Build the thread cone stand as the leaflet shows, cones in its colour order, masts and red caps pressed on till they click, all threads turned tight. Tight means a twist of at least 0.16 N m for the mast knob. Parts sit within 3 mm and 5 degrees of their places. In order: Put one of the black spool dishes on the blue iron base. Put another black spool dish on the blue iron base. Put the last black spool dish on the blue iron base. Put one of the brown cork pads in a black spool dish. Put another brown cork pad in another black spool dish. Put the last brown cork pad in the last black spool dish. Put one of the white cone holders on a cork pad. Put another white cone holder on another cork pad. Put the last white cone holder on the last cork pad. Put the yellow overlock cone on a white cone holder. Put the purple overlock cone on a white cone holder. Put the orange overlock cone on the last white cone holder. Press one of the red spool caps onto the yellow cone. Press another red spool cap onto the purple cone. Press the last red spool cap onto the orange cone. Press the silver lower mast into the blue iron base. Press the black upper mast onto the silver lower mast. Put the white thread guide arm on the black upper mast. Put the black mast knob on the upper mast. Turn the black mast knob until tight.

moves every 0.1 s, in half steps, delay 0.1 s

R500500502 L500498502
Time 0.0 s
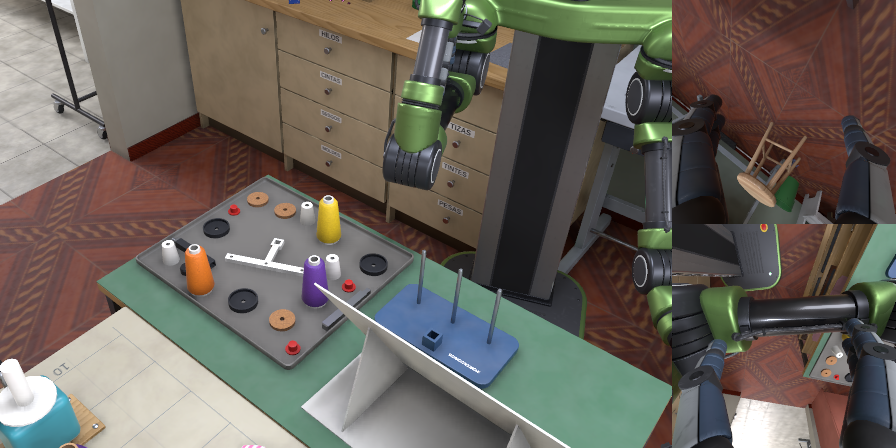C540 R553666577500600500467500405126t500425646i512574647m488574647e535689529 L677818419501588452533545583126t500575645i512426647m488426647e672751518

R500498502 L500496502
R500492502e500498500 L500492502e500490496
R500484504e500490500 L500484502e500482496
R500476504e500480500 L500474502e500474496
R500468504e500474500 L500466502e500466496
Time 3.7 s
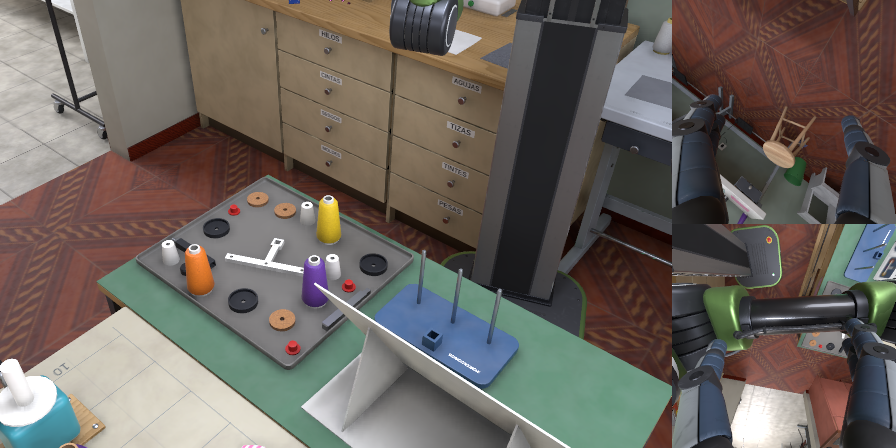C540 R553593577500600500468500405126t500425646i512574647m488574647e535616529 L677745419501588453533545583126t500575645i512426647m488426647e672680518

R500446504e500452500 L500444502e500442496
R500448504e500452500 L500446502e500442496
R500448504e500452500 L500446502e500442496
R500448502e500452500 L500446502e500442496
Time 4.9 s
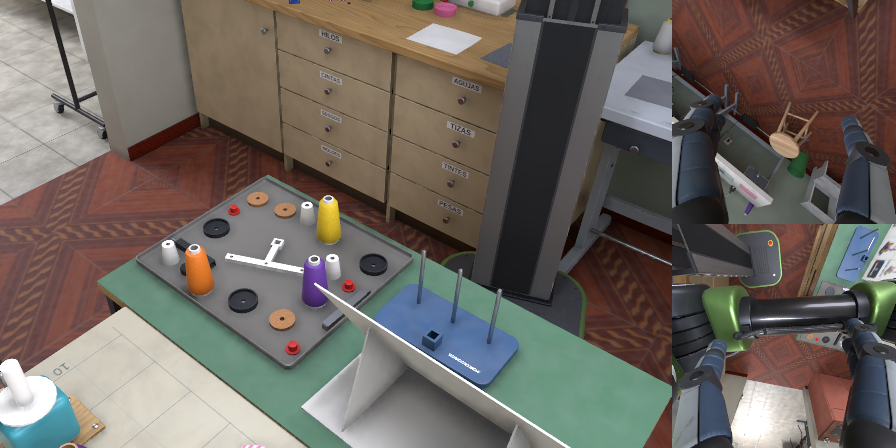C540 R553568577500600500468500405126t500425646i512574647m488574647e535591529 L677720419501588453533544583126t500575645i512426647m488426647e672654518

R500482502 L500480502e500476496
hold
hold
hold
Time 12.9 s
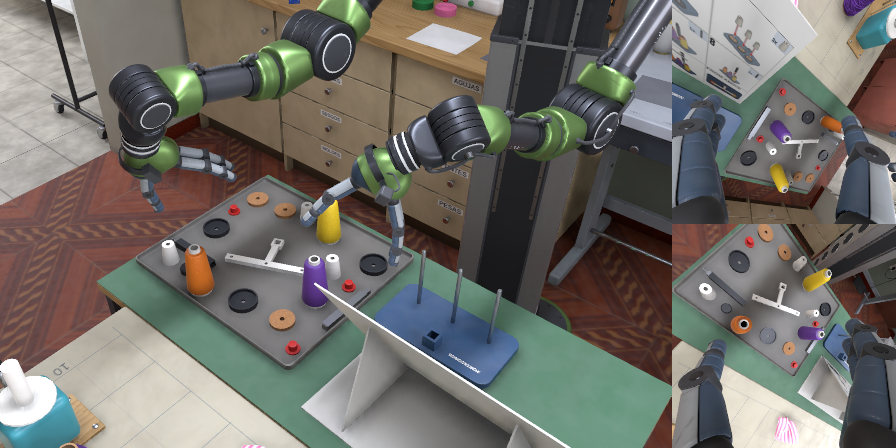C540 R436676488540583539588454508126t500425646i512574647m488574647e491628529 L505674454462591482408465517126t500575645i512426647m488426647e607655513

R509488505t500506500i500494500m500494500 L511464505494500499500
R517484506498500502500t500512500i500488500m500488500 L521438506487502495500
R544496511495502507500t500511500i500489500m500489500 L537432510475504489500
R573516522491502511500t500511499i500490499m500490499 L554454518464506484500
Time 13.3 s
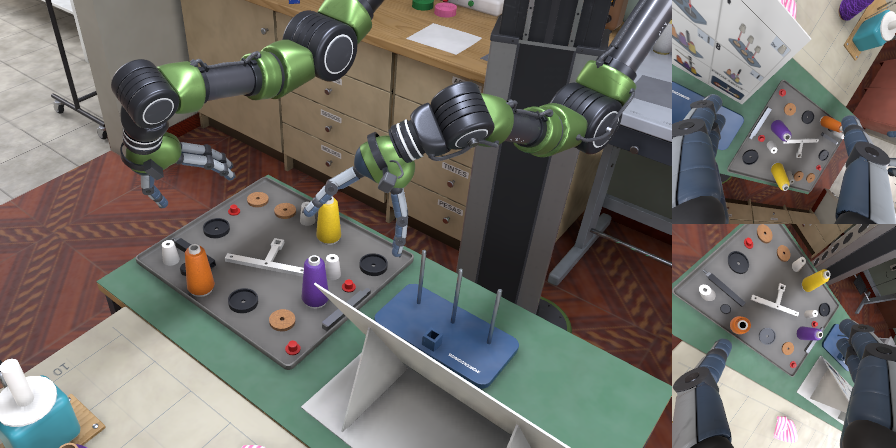C540 R439675488538585537589456509109t500436646i512562647m488562647e493631530 L508666454465590475407470521126t500575645i512426647m488426647e607655513

R604544535486504516500t500511500i500489500m500489500 L574482528451510479500
R625562542484504518500t500511500i500489500m500489500 L588500534445514476500
R636576545482504520500t500512500i500488500m500488500 L601514541439518473500
R640582545482504520500t500503500i500500499m500500499 L610524544436522469500
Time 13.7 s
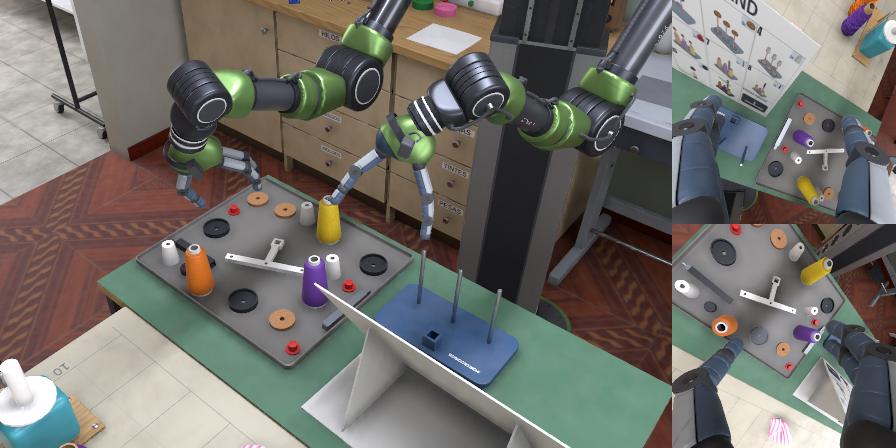C540 R455684493530591529593465510085t500448646i512551647m488551647e509654541 L520665458472584453407487533126t500575645i512426647m488426647e614663522

R638586545482504520500t500509500i500494500m500494500 L620536549432526465500
R638588545482504520500t500503500i500497500m500497500 L627544554430530464500
R638588545482504520500t500504500i500495500m500495500 L632552562427534462500
R638586545480504518500t500506499i500495500m500495500 L634556567425538460500
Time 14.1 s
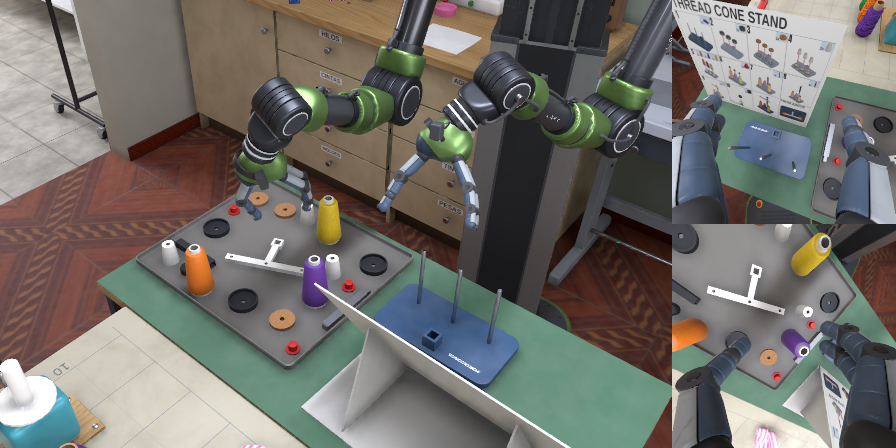C540 R477698500519596519597478511075t500454646i512546647m488546647e530670559 L540672466476565427414521547126t500575645i512426647m488426647e634673538

R638584545480506518500t500519497i500486499m500486499 L633562574425540460500
R638586543480506520500t500505500i500495500m500495500 L629566578425544458500
R636586543482504520500t500495500i500502500m500502500 L624574583427548458500
R629590542482504520500t500489501 L616580586427550460500
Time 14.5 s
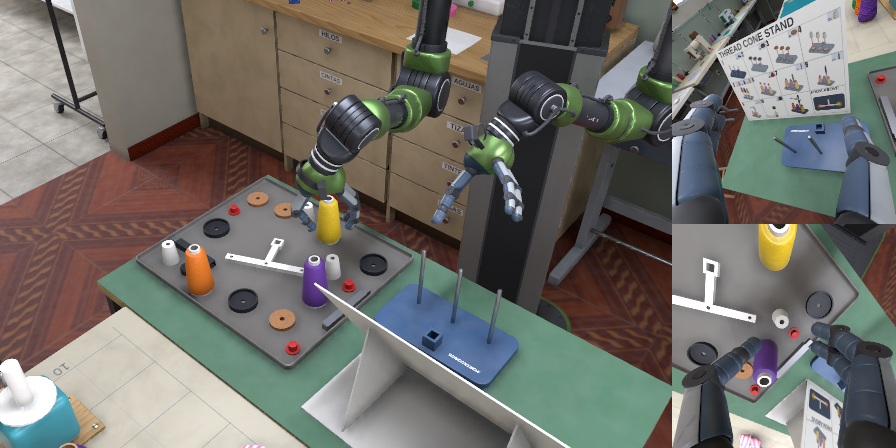C540 R502714507506600507599493510064t500460645i512541646m488541646e546676580 L563683479465533412439563548126t500575645i512426647m488426647e665675555

R609596536484504516500 L606588585431550461500
R584600529487502511500 L594596582438548465500
R550588517 L572610568451538471500
R523566509496500502500 L550616553465528478500
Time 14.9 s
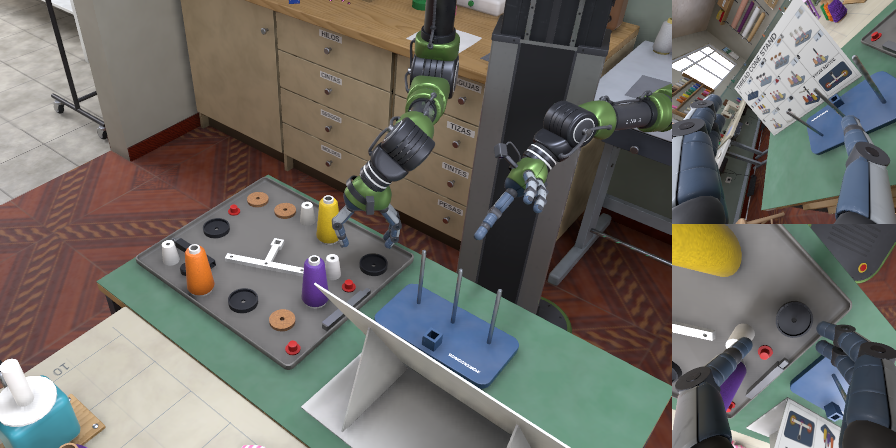C540 R516730511499600500600500509071t500455645i512543646m488543646e551675596 L578699492447511416464587534126t500575645i512426647m488426647e691667566

R506540503 L528588531481516488500
L512550515
R500506500 L505516506498504498500
hold
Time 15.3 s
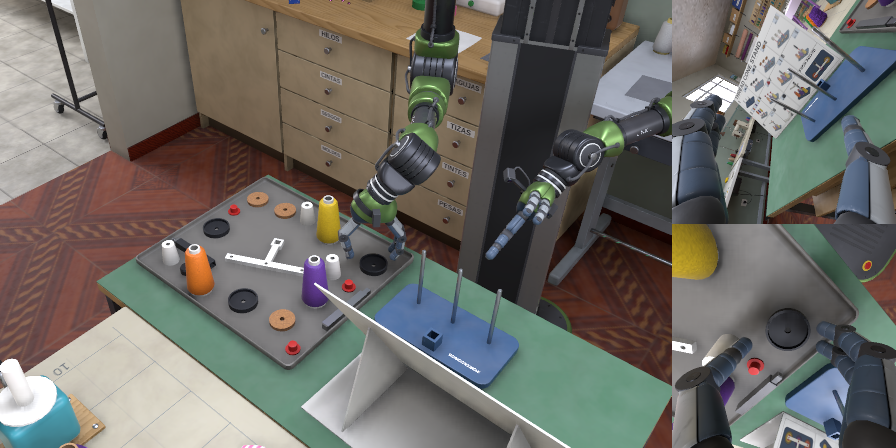C540 R516733511499600500600501509071t500455645i512543646m488543646e551675597 L580708494443508418469590530126t500575645i512426647m488426647e694665567

hold
hold
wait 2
L498500500
L496500500
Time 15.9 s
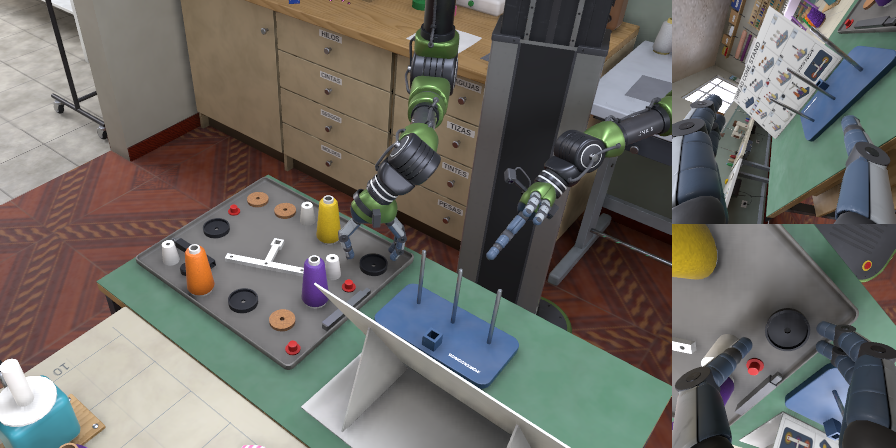C540 R516733511499600500600501509071t500455645i512543646m488543646e551675597 L580708494443508418469590531126t500575645i512426647m488426647e694665567

hold
L498500500
hold
hold
hold
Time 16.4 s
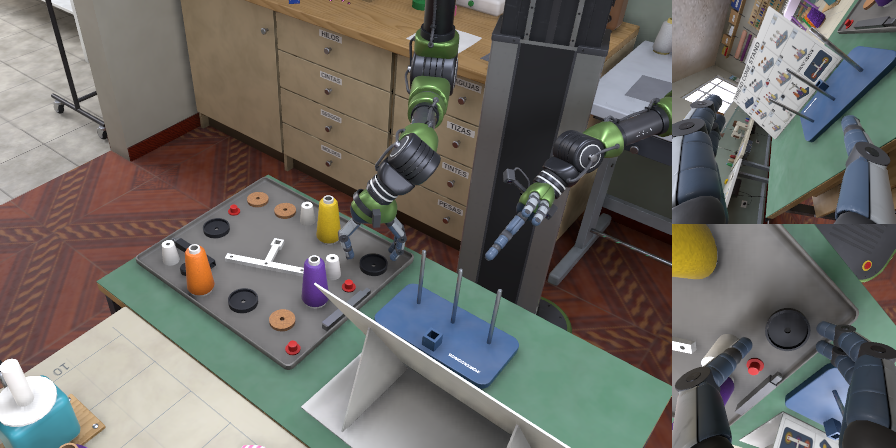C540 R516733511499600500600501509071t500455645i512543646m488543646e551675597 L580708494443508418469590531126t500575645i512426647m488426647e694665567

R500506502
R500514500
R500526500
R500532500
R500532500
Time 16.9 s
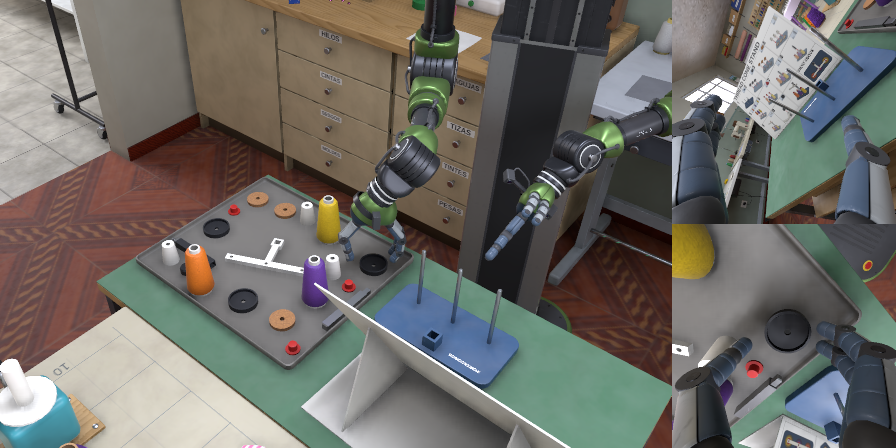C540 R516736511500600500600500509071t500455645i512543646m488543646e551675597 L580708494443508418469590531126t500575645i512426647m488426647e694665567

R500524500
R500514502
hold
R500504502
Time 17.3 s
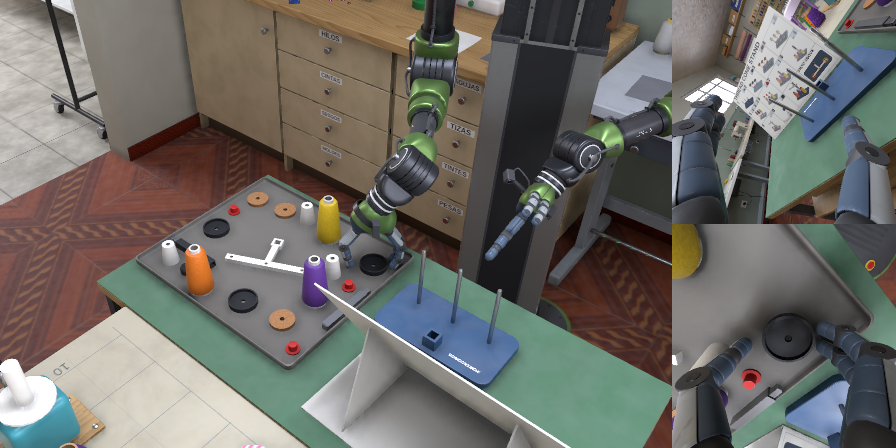C540 R516740511500600500600500509071t500455645i512544646m488544646e551675596 L580708494443508418469590531126t500575645i512426647m488426647e694665567

hold
R500504502500500500500
hold
Ri500500501m500500501
Rt500509500i500491500m500491500
Rt500512500i500488500m500488500
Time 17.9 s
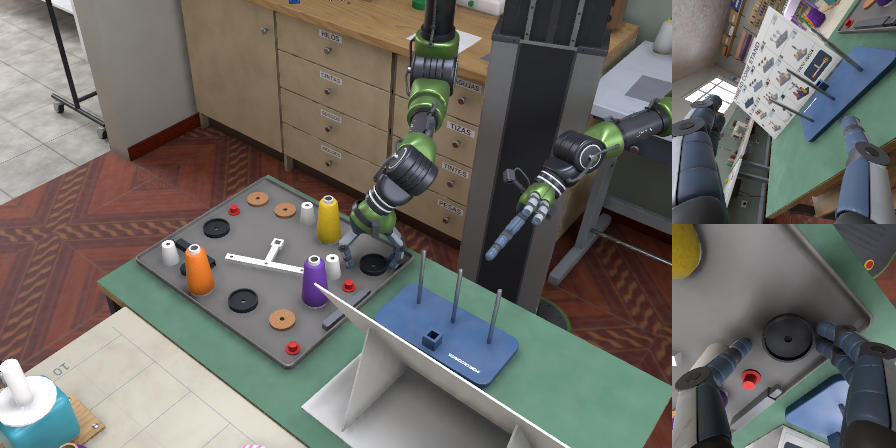C540 R516740511500600500600500509069t500457645i512543646m488543647e551675596 L580708494443508418469590531126t500575645i512426647m488426647e694665567

Rt500512500i500488500m500488500
Rt500512500i500488500m500488500
Rt500508500i500488500m500488500
Rt500506499i500496500m500496500
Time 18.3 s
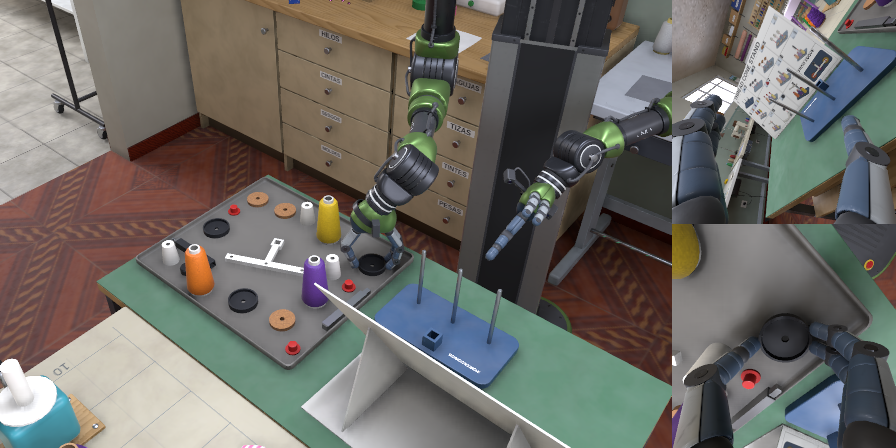C540 R516739511500600500600500509052t500465646i512535647m488535647e551675596 L580708494443508418469590531126t500575645i512426647m488426647e694665567

Rt500519495i500486497m500486497
Rt500530489i500478494m500477494
R498498502t500532488i500475493m500475493
R498488502t500532488i500473493m500472493
R498468502i500472492m500472492
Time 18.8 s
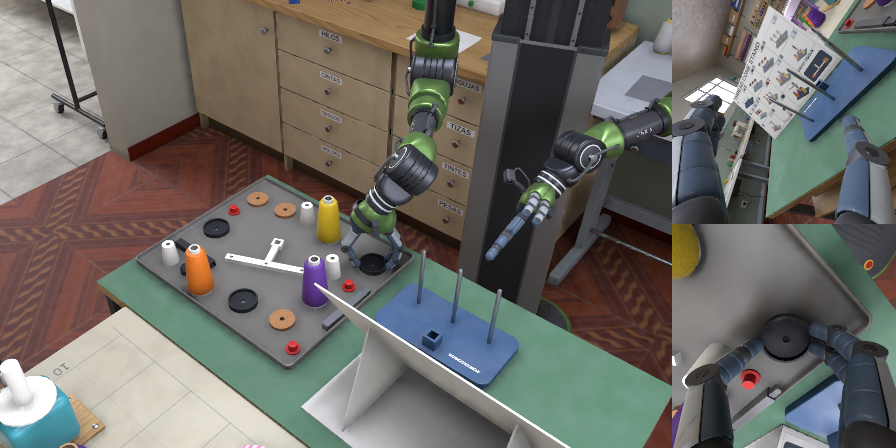C540 R516739511500600500600500509049t500468645i512535647m488535647e551675597 L580708494443508418469590531126t500575645i512426647m488426647e694665567

R500444500
R500424500
R502414500
R502410502
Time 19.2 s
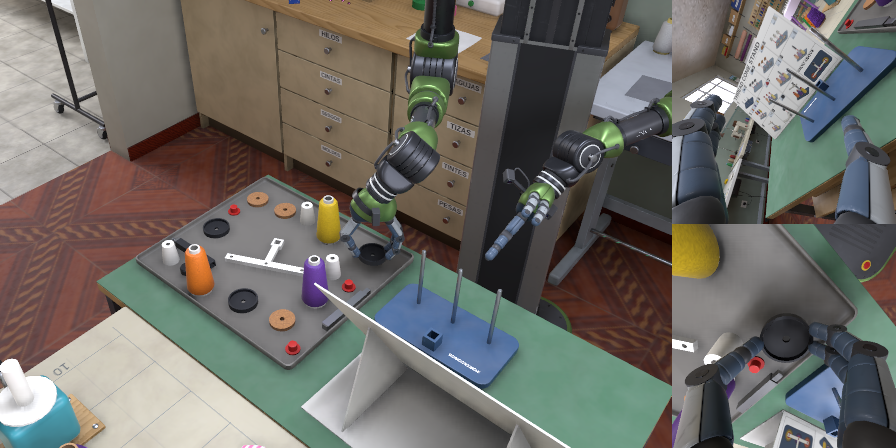C540 R516729511500600500600500509049t500468645i512535646m488535647e551675597 L580708494443508418469590531126t500575645i512426647m488426647e694665567

R502410502
R507412491500498500500
R519416474500492500500
R541420449500484500500
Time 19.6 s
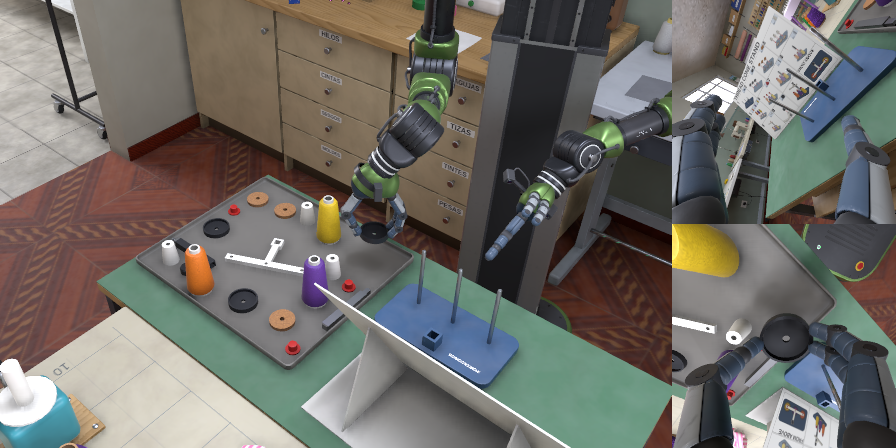C540 R517714509500600499599500510049t500468645i512535647m488535647e551676595 L580708494443508418469590531126t500575645i512426647m488426647e694665567

R562428423502476500500
R578432403502470500500
R584436392502466500500
R581446396500466498500
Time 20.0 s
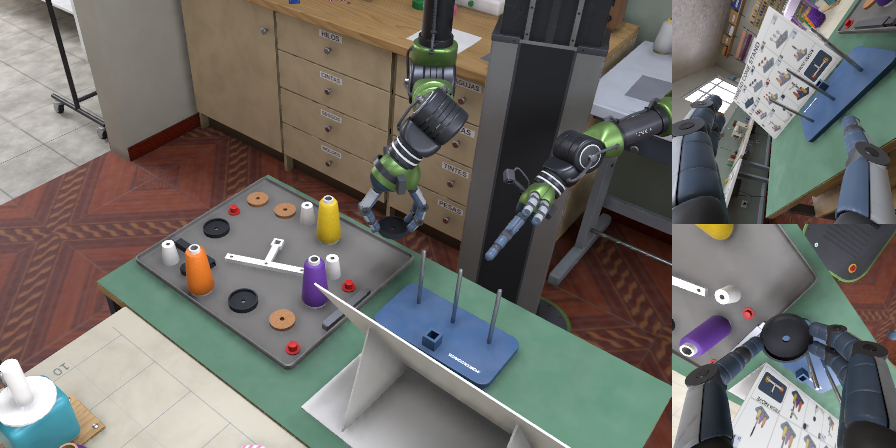C540 R528703495499600500597501525049t500468645i512535647m488535647e549676581 L580708494443508418469590531126t500575645i512426647m488426647e694665567

R571466412500470498500
R551490438498480498500
R532508464498488500500
R515516486
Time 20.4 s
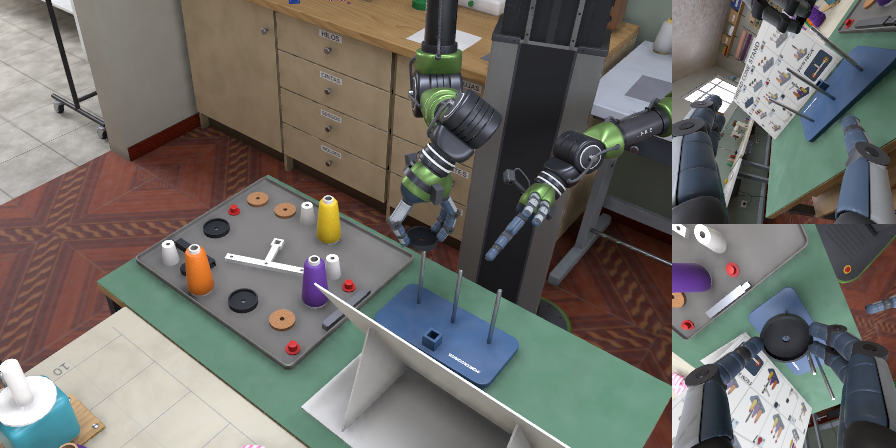C540 R538700482499600500592500539049t500468645i512535647m488535647e550674570 L580708494443508418469590531126t500575645i512426647m488426647e694665567

hold
R500506500500500498500
hold
hold
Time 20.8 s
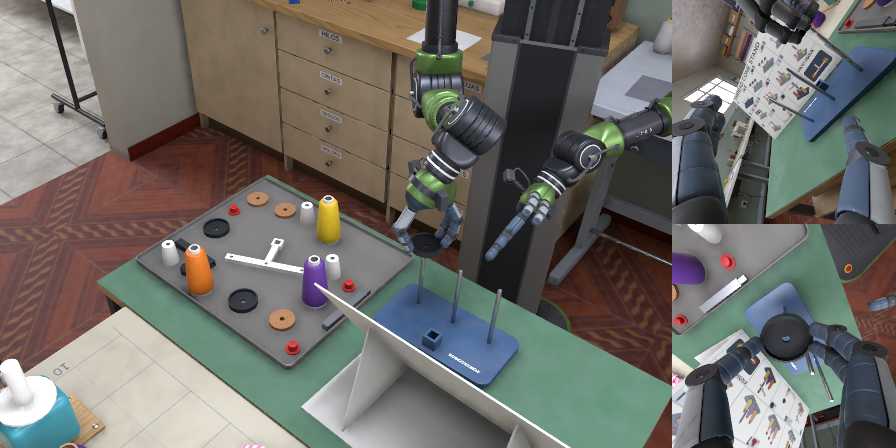C540 R538701482500600500592500539049t500468645i512535647m488535647e550674570 L580708494443508418469590531126t500575645i512426647m488426647e694665567

R500498502
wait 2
R500498504
R501496506
hold
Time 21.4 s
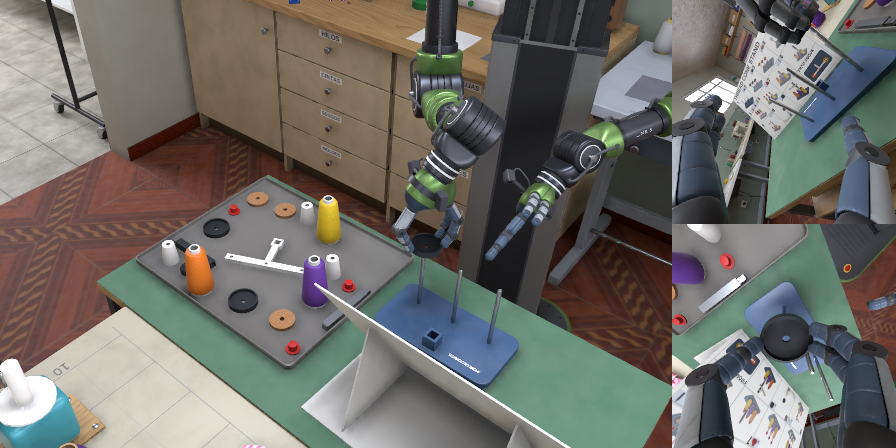C540 R538701482500600500592500539049t500468645i512535646m488535647e550674570 L580708494443508418469590531126t500575645i512426647m488426647e694665567

hold
hold
R498500500t500528490i500475493m500475493
R498504500t500522494i500480495m500480495
R496512500t500518496i500483497m500483497
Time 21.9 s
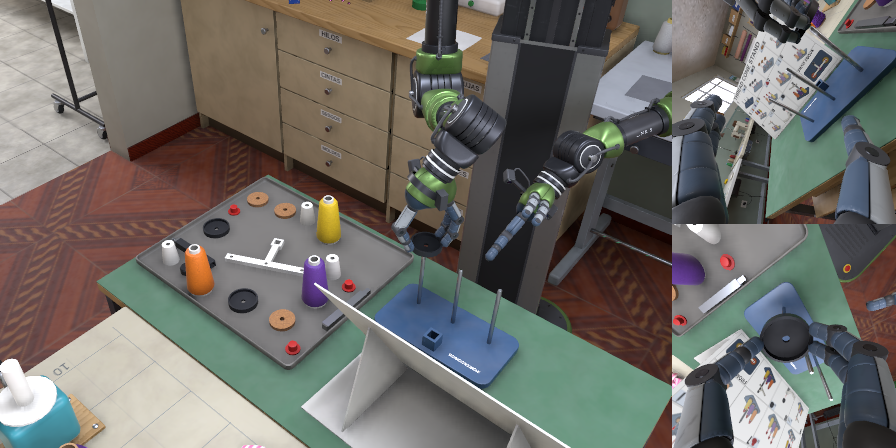C540 R538701482500600500592500539050t500468645i512535647m488535647e550674570 L580708494443508418469590531126t500575645i512426647m488426647e694665567

R498520500t500515497i500485497m500485497
R498530500t500513498i500487498m500487498
R498540502498500500500t500512498i500489498m500488498
R498548504494500497500t500511498m500489498
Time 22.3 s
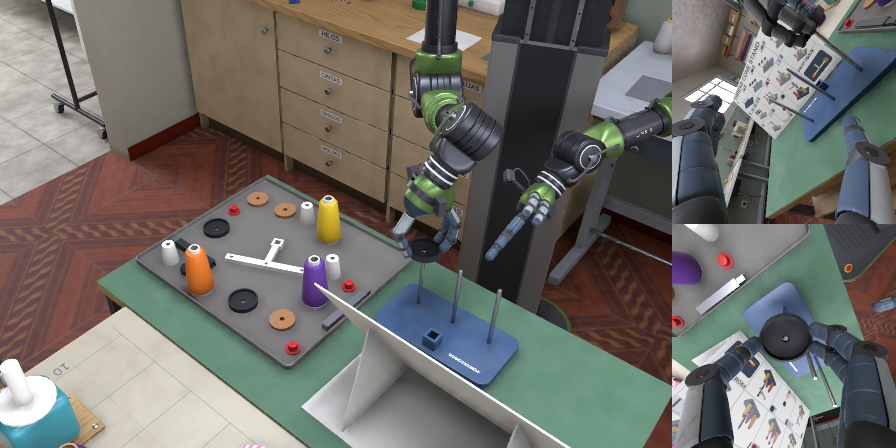C540 R538706482500600500592500539051t500467645i512535647m488535647e550675571 L580708494443508418469590531126t500575645i512426647m488426647e694665567

R498554504487500493500t500511498i500490498
R496556504478500486500t500510498m500490498
R497556506472500481500
R497554506467500478500i500491498m500491498
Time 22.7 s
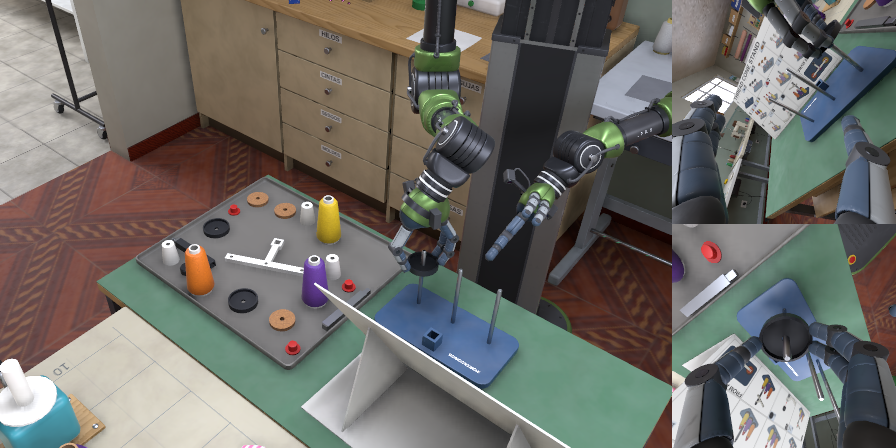C540 R537715482506599491592498539051t500467645i512535646m488535647e549676579 L580708494443508418469590531126t500575645i512426647m488426647e694665567

R497556506467500478500t500509499i500491499
R498562504472500483500
R498570504479500488500
R500576502487500493500
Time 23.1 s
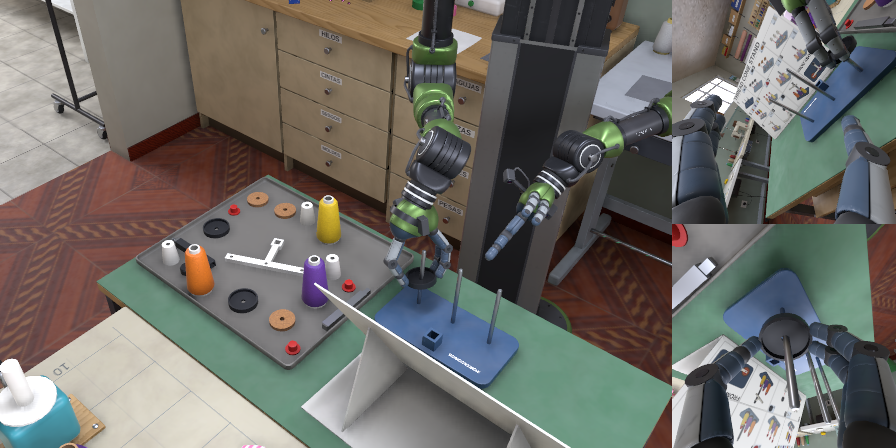C540 R537726482517595474592495540051t500466646i512535646m488534646e549676589 L580708494443508418469590531126t500575645i512426647m488426647e694665567

R500576502
R500562500
R500542500
R500522500
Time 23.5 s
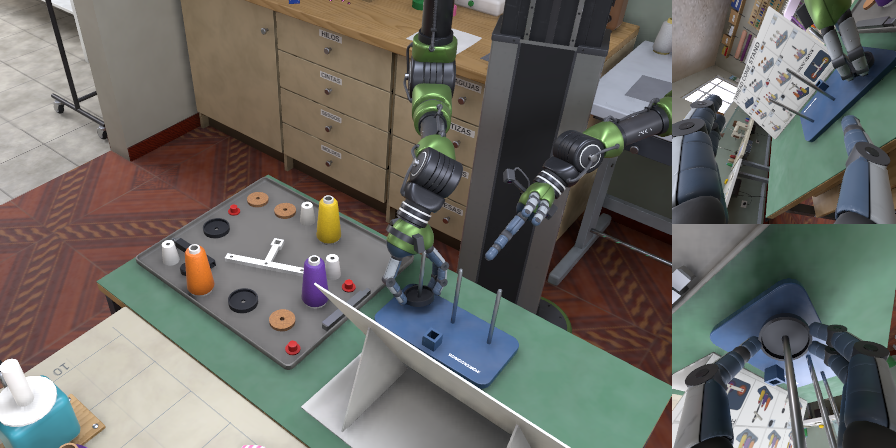C540 R537735483518595473592494540051t500466646i512535646m488534646e549676591 L580708494443508418469590531126t500575645i512426647m488426647e694665567

hold
R500504500
hold
hold
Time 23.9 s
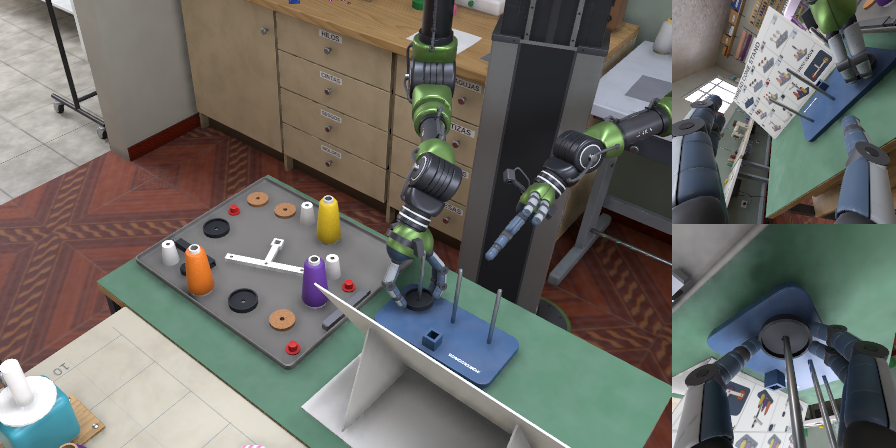C540 R537736482518594472592495540051t500466646i512535646m488534646e549676591 L580708494443508418469590531126t500575645i512426647m488426647e694665567

R500502500500498500500t500507498i500494499m500494499
R500500500500496500500t500502500i500498500m500498500
Rt500499500i500501500m500501500
R500496502500496500500t500498500i500502500m500502500
R496484504t500497500i500503500m500503500
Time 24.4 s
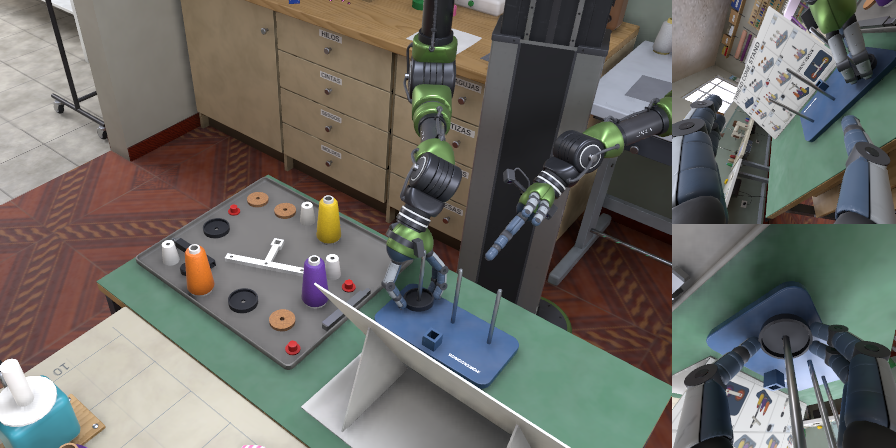C540 R537736482518595473591495541055t500465646i512537646m488536647e549676591 L580708494443508418469590531126t500575645i512426647m488426647e694665567

R493466509t500496500i500504500m500504500
R488440517500500498500t500491500i500508500m500507500
R484418522500504496500i500505500
R483414508496518486500
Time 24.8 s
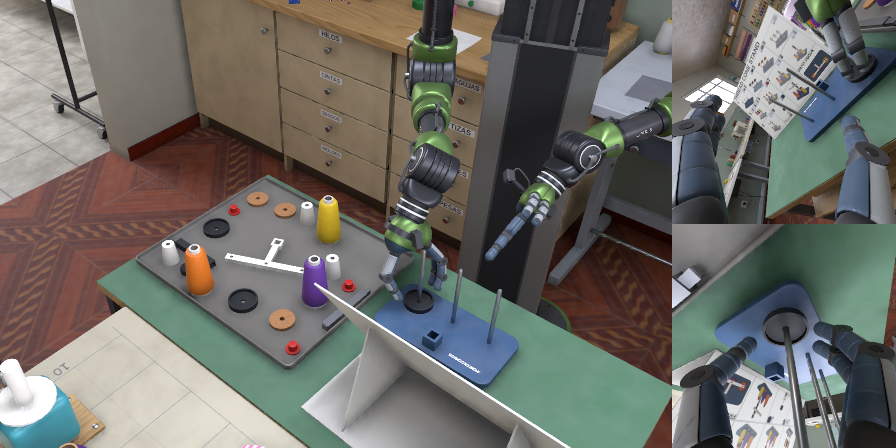C540 R535726485519594472591494541069t500456646i512543646m488543647e550676593 L580708494443508418469590531126t500575645i512426647m488426647e694665567

R482420486491534473500t500498500
R481436456485556455500
R478448432481574442500
R467454419479588434500
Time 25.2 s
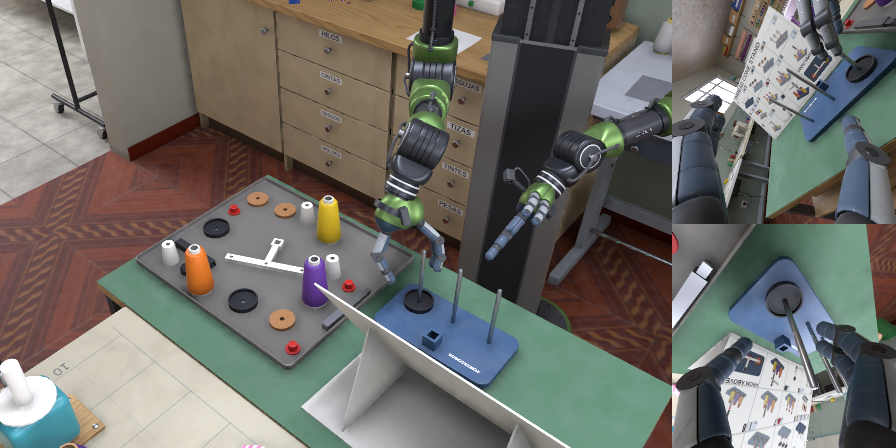C540 R532716477530585456595472512071t500455646i512543646m488543647e550676589 L580708494443508418469590531126t500575645i512426647m488426647e694665567

R454456415480594432500
R439456418481596434500
R427458422483598436500
R414462431485600437500
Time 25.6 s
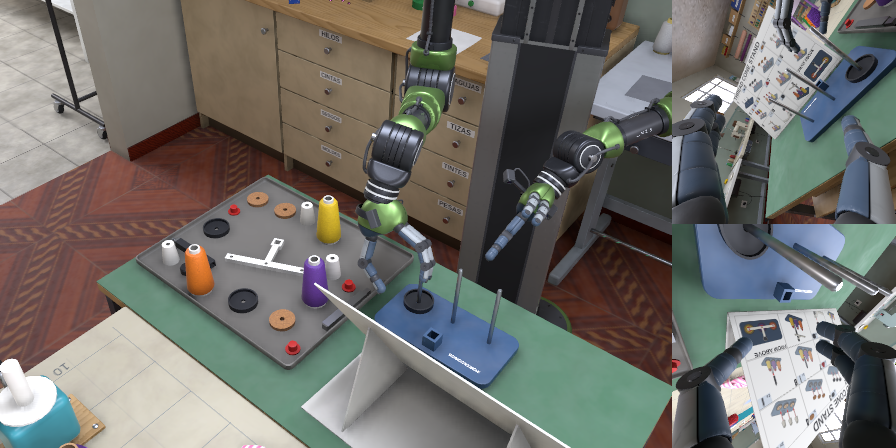C540 R524709464530569434577442474071t500455646i512543646m488543647e547676578 L580708494443508418469590531126t500575645i512426647m488426647e694665567

R403466438487602437500
R392472450489602439500
R385478461493602438500
R378488473495604440500
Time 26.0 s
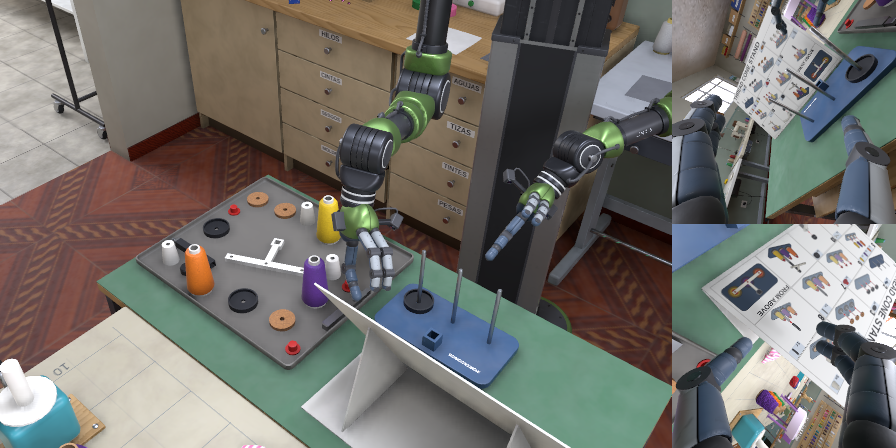C540 R507704455508557418528420448071t500455646i512543646m488543647e541674569 L580708494443508418469590531126t500575645i512426647m488426647e694665567

R378496486497604440500
R375506498501604441500
R376514510503604441500
R380522522507604441500
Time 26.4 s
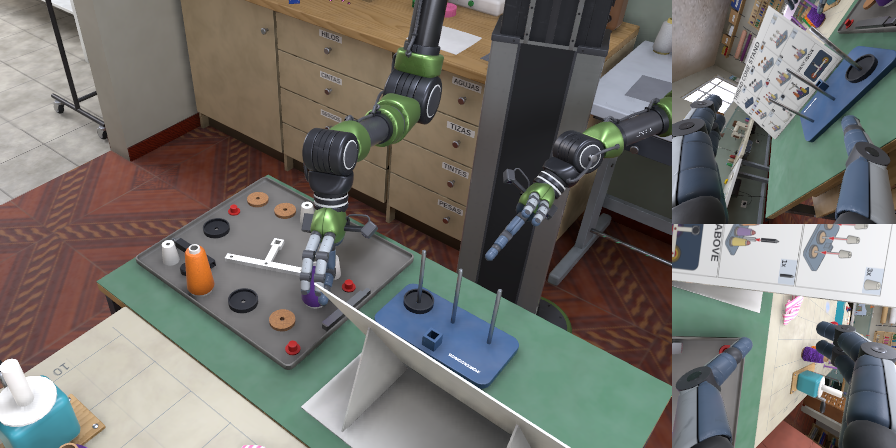C540 R486705453479558421468420449071t500455646i512543646m488543647e535671562 L580708494443508418469590531126t500575645i512426647m488426647e694665567

R387530533509604441500
R396536544511602440500
R403540551515602440500
R414542560517602440500
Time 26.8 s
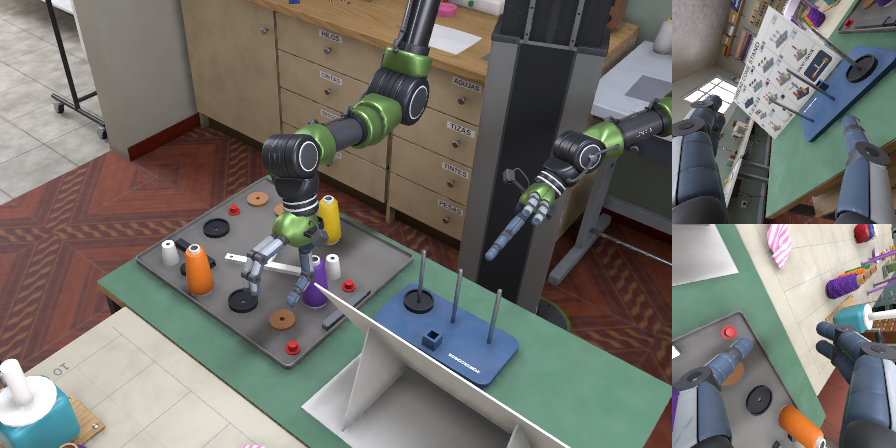C540 R467711460461573444422442478071t500455646i512543646m488543647e527668556 L580708494443508418469590531126t500575645i512426647m488426647e694665567

R425542565519600437500
R440544571521598437500
R450540572525598435500
R462536575527596435500
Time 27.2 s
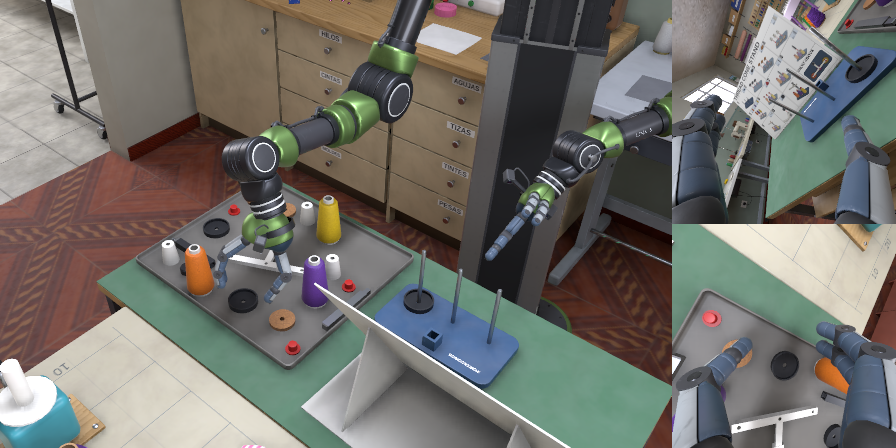C540 R456719471468591474407473524071t500455646i512543646m488544647e517664553 L580708494443508418469590531126t500575645i512426647m488426647e694665567

R472534572527590435500
R483546562524576443500
R489558547519558456500
R495560529513536472500
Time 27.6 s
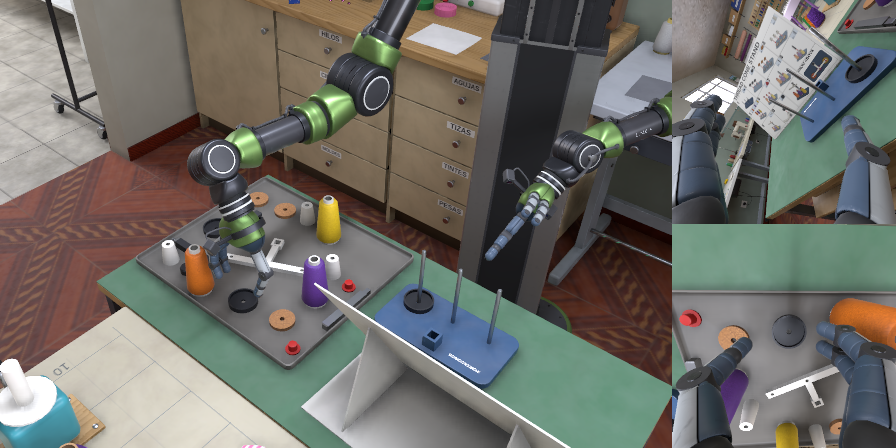C540 R453726482494600497422497562071t500455646i512543646m488544647e507658551 L580708494443508418469590531126t500575645i512426647m488426647e694665567

R500552514
R503532506
hold
hold
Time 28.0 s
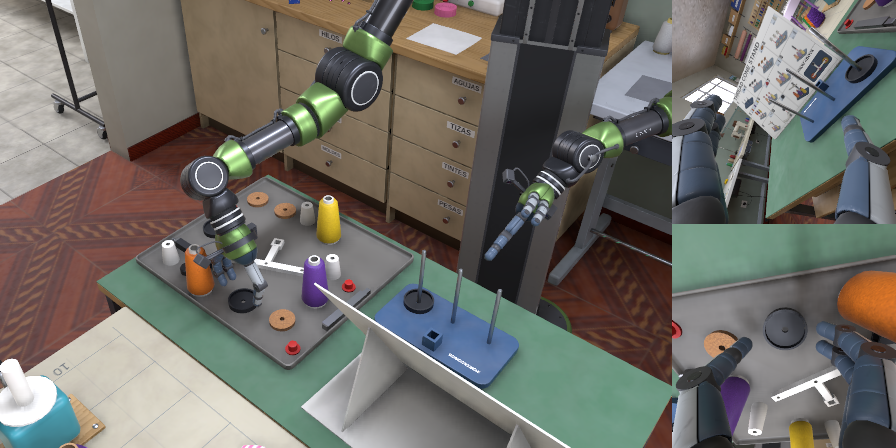C540 R453733484500600500427500568071t500455646i512543646m488544647e504655549 L580708494443508418469590531126t500575645i512426647m488426647e694665567

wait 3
R502498500
hold
R502498500
R502498500
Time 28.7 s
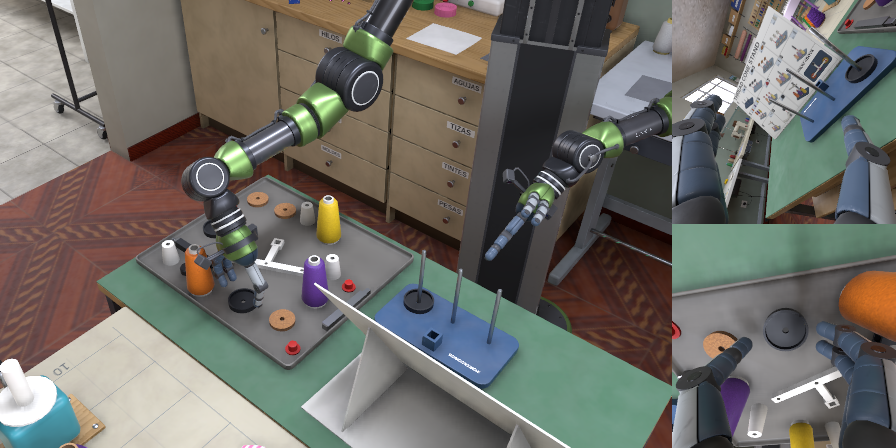C540 R453734483500600500427500568071t500455646i512543646m488544647e504655549 L580708494443508418469590531126t500575645i512426647m488426647e694665567

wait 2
R502504502
R502512502
R502524502
R500530502
R500530502498500500500
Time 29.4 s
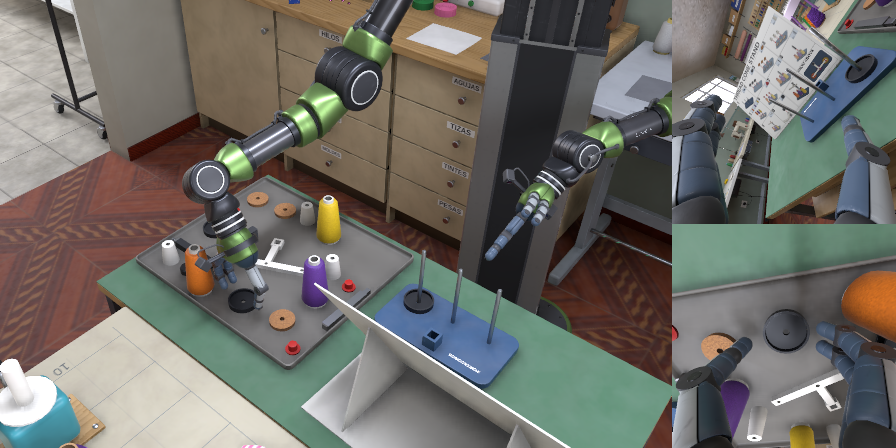C540 R453736484500600500427500568071t500455646i512543646m488544647e503654548 L580708494443508418469590531126t500575645i512426647m488426647e694665567

R500522502
R502514502
hold
hold
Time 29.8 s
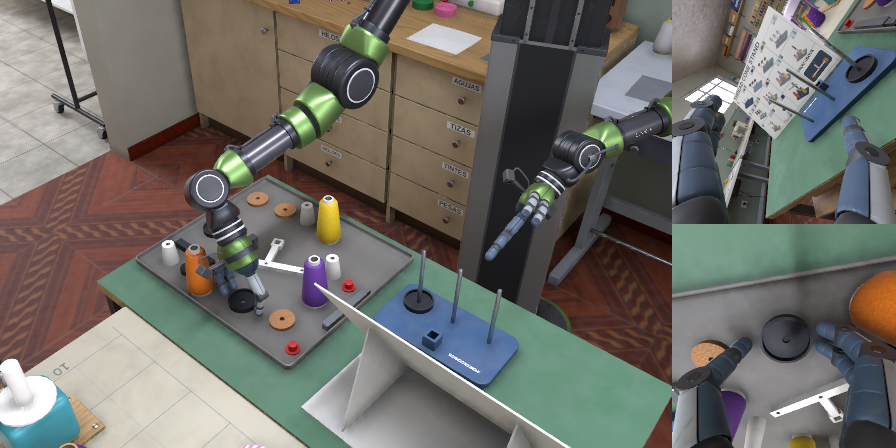C540 R453740484500600500427500568071t500455646i512543646m488544646e502653547 L580708494443508418469590531126t500575645i512426647m488426647e694665567

hold
hold
Rt500508500i500491500m500491500
Rt500512500i500488500m500488500
Ri500488500
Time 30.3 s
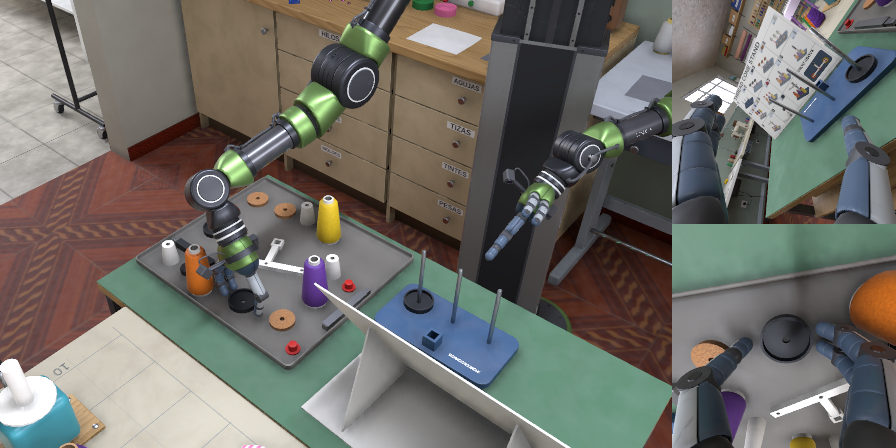C540 R452740483500600500427500568059t500461646i512535646m488539646e502653547 L580708494443508418469590531126t500575645i512426647m488426647e694665567

Rt500512500i500488500m500488500
Rt500505500i500497500m500488500
Rt500499500i500501500m500488500
Rt500506498i500495499m500497499
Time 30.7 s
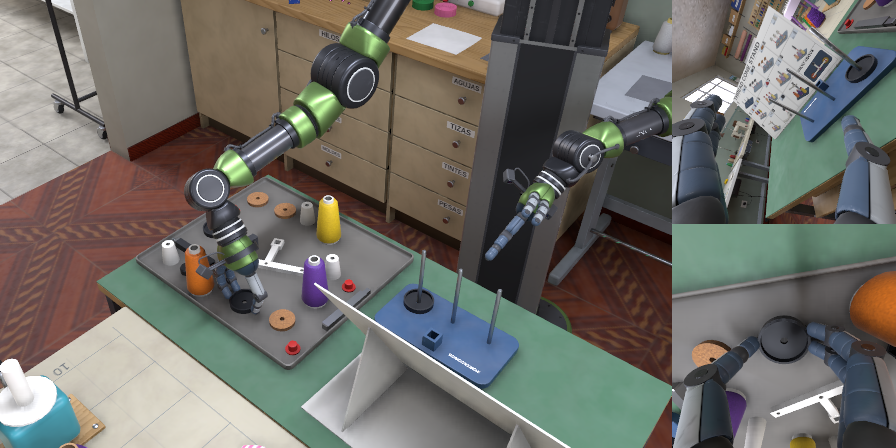C540 R452739483500600500427500568054t500463646i512533647m488534647e502653547 L580708494443508418469590531126t500575645i512426647m488426647e694665567

Rt500520495i500485497m500488498
Rt500532490i500477494m500480495
Rt500534488i500474493m500475494
R504496502i500473492m500474493
R504484502
